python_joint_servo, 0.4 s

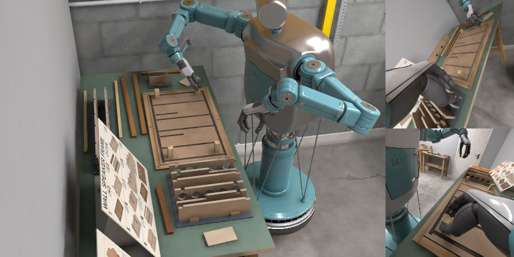R joints 107 65 -104 114 135 -61 -34, 372 -183 61, -47 16 -87, 25 97 4, 29, tips 15 24 124, 21 69 125, 4 69 125. L joints 91 87 -57 120 111 -74 -15, 422 326 173, 0 0 -100, -64 76 0, 21, tips 15 -29 124, 21 -65 125, 4 -65 126. Torso joints 218. Base. Camera 1234 1406 1197, -37 -70 -61, -89 46 1
right.servo_j([1.864, 1.141, -1.814, 1.982, 2.355, -1.069, -0.592])
right.gripper.move(0.029)
right.move_thumb(0.015, 0.024, 0.124)
right.move_index(0.021, 0.069, 0.125)
right.move_middle(0.004, 0.069, 0.125)
left.servo_j([1.597, 1.522, -0.993, 2.092, 1.935, -1.288, -0.263])
left.gripper.move(0.021)
left.move_thumb(0.015, -0.029, 0.124)
left.move_index(0.021, -0.065, 0.125)
left.move_middle(0.004, -0.065, 0.126)
torso.move(0.218)
base.move(0.000, 0.000, 0.000)

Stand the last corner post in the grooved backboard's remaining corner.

right.servo_j([1.908, 1.165, -1.790, 2.030, 2.319, -1.069, -0.543])
left.move_thumb(0.016, -0.029, 0.124)
